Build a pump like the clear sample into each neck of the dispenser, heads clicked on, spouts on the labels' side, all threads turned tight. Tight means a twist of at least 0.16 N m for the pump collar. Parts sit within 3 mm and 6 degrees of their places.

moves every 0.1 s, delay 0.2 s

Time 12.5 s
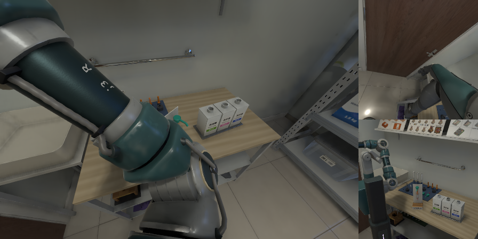C545 R420526203501600500401501510096t515488623i523606624m506606625r490540566l479539560e451486283 E416545

R467521532500501500500t500511501i500486501m500488500
R460526539t500512501i501488500m500488500
R457528543500502501500t500512500i501489500m500488500e489523537
R456528544t500512500i500489500m500488500e491523536
R456528543t500512500i500496500m500488500e492525534
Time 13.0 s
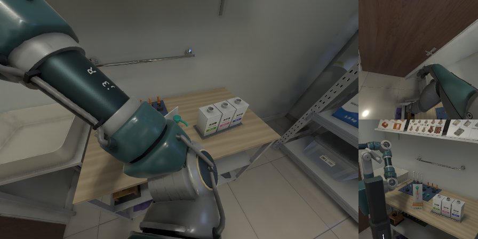C545 R405535217501600500401501511075t515501625i524589626m506593625r490540566l479539560e445495298 E416545

R455529543500501500500t500505500i500496500m500495500e492527531
R455530544t500503500m500496500e494528529
R455529544501502501500t500499500i500499500m500499500e495527526
R455529544t500506499i500497499m500496499r500501499l500501499e495527523
R455529544500502501500t500501500i500499500m500499500e495526520
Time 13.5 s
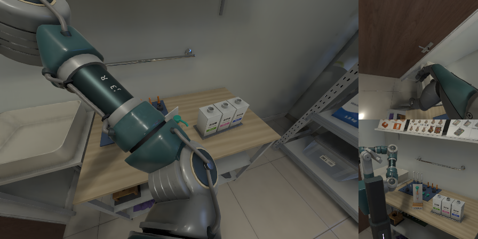C545 R379552243501600500401501513052t515512625i524580626m506580625r490540566l479539560e441509314 E416545

R455529544t500504500i500497500m500498500e495526517
R456528544500501501500t500499500i500501500m500501500l500500501e495524513
R458527542501501501500i500501500
R461525539
R468520530500501501500r500499501
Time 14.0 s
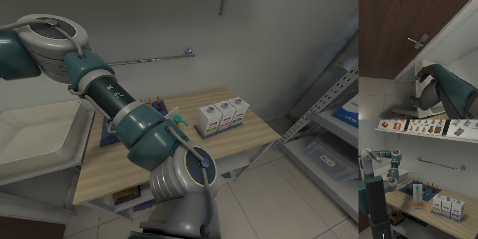C545 R355567266501600500401501516049t515515624i524578625m506579625r490541566l478539560e439522321 E416545

R477514521
R489506510500501501500
R497501502
hold
hold
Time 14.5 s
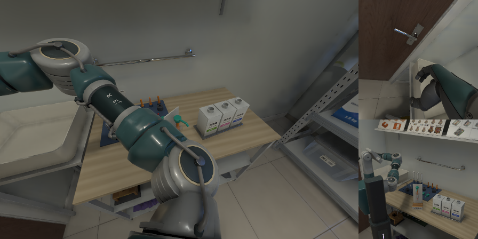C545 R345574276500600500401500517050t515514624i524579625m506579625r490540567l478539560e437528322 E416545

R501499499
hold
R502499498
R502498498
hold
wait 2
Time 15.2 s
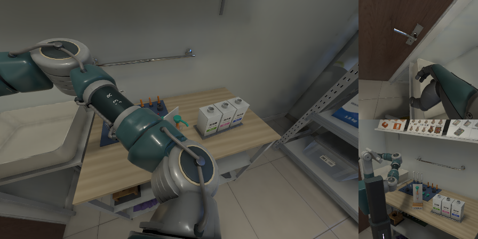C545 R345574276500600500401500517050t515514624i524579625m506579625r490540567l478539560e436527322 E416545

R501500498e498506501
Re495519503
Re492530504
Re492534503
Re492535501
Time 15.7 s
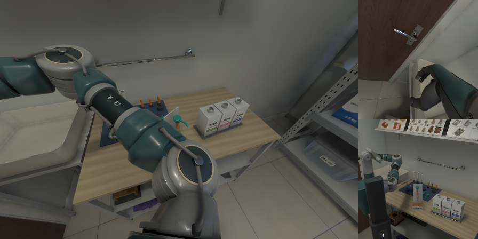C545 R345574276500600500401500517050t515514624i524579625m506579625r490540567l478539560e435534323 E416545

R502500499e490536497
Re491536495
R502501499e492536493
R501501499
hold
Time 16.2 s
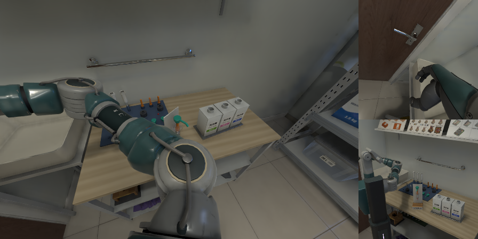C545 R345573276500600500401500517050t515514624i524579625m506579625r490540567l478539560e431551322 E416545

hold
R502500498
R502500498500500499500
R501501499
hold
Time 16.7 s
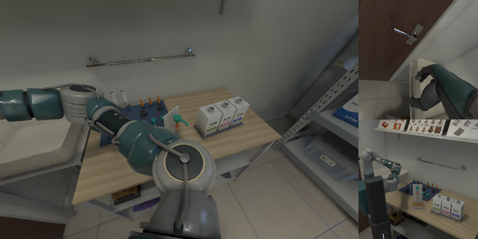C545 R345573276500600500401500517050t515514624i524579625m506579625r490540567l478539560e430553321 E416545

R501500499
hold
R502500499
hold
R501500498
R501500498
hold
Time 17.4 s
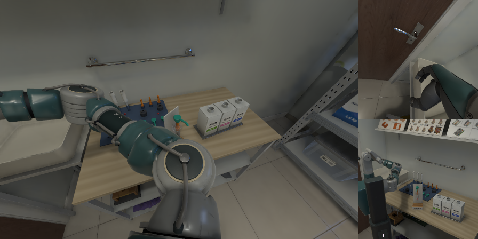C545 R345573275501600500401501517050t515514624i524579625m506579625r490540567l478539560e430553321 E416545

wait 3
R501498499
R501496499500500501500
R500492499500500503500e499505499
R499488500500501505500e498508498
R499486500500501506500e498509498
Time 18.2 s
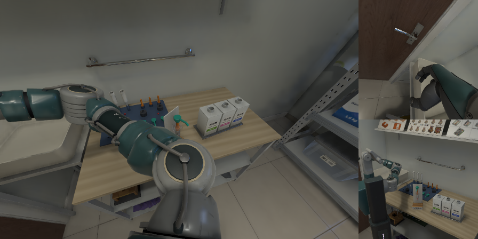C545 R345573276500600500401500517050t515514624i524579625m506579625r490540567l478539560e430553321 E416545

R499482502500501507500
R499479505499502508500
R499475509499504509500
R500473512499505510500
R501471517498507511500
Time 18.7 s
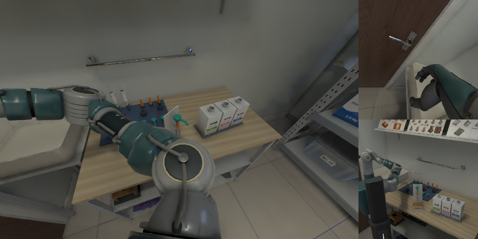C545 R344562278486599499403486520050t515514624i524579625m506579625r490540567l478539560e431554323 E416545

R503470524497509512500
R505470531497510512500
R508471538496512512500
R512473546495515512500
R517477554494518512500
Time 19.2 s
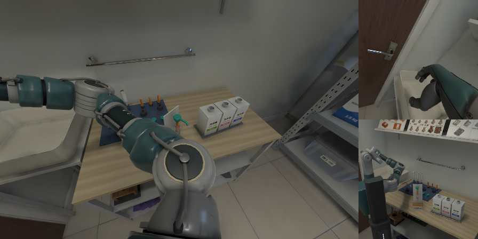C545 R344548290468595498411470534050t515514624i524579625m506579625r490540567l478539560e437552330 E416545

R522482561493521511500
R528488567492523509500
R533490572493525508500
R537484575497526507500
R541479574501527504500
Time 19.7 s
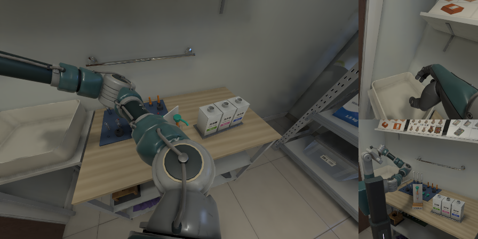C545 R353538321450586502436462567050t515514624i524579625m506579625r490540567l478539560e452555343 E416545

R546483570501527501500
R548492564499525498500
R542501555497518497500
R534511546496512496500
R528522539496508493500
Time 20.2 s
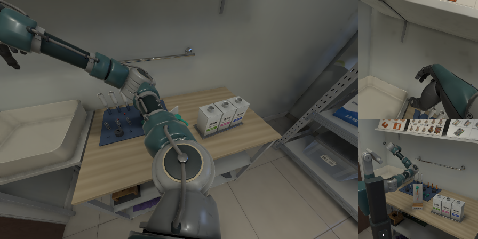C545 R377532362453585524476462589050t515514624i524579625m506579625r490540567l478539560e466553351 E416545

R526531534495505491500
R524538527494504489500
R522543521493503488500
R519545514492501487500e503531498
R516545509492499487500e470568482
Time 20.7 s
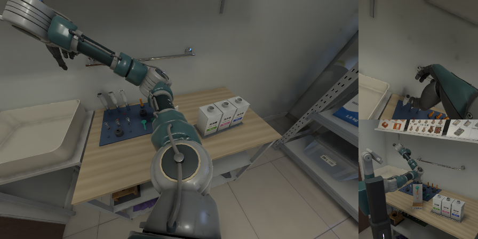C545 R389547378467592520480473594050t515514624i524579625m506579625r490540567l478539560e479557355 E416545

R515550505492499486500e437596456
R517557504491499485500e414602426
R518562502489499484500e398586397
R494518518498500499500e453525463 B498502496
R496467519e534455540
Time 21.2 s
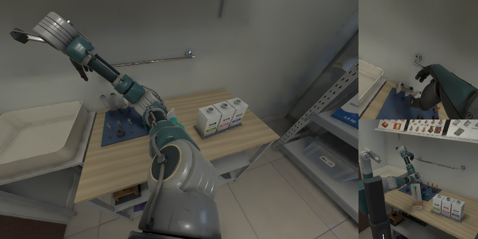C543 R395561384481597514474482595050t515514624i524579625m506579625r490540567l478539560e452593344 E416545

Re574437565
hold
hold
hold
R510504503499504498500
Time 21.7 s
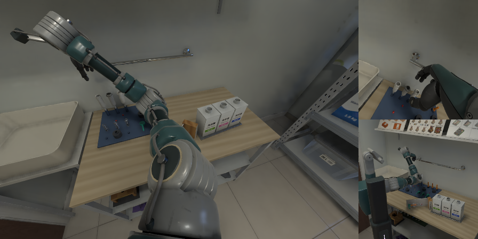C545 R394557381479597515476480595050t515514624i524579625m506579625r490540567l478539560e468575350 E416545

R529508506497508497500
R538520509496511496500
R534533513495513494500
R525543520494514493500
R515545526493514493500
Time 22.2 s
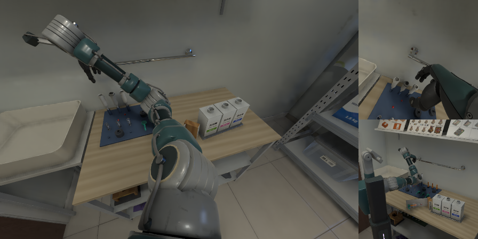C545 R405564385485598512487486598050t515514624i524579625m506579625r490540567l478539560e478577352 E416545

R505545531493514494500
R498541532494513495500
R495531529495511496500
R494520523496508497500
R496509513499505498500
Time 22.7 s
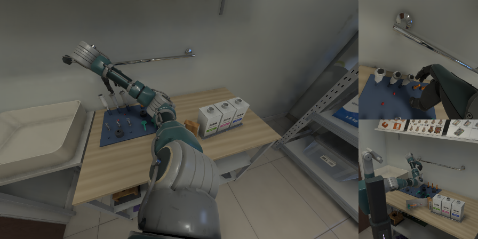C545 R410588401498600501512499599050t515514624i524579625m506579625r490540567l478539560e476581350 E416545

R499502504
hold
hold
hold
Re495504497
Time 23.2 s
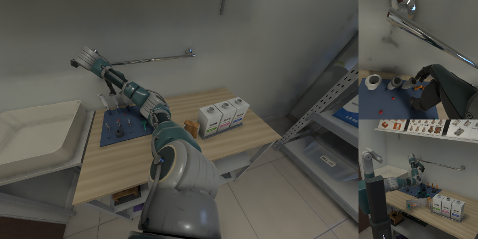C545 R409590405500600500516500599050t515514624i524579625m506579625r490540567l478539560e473580349 E416545

Re489509493
R500500498e485513489
Re484513488
hold
R502500498500500500500
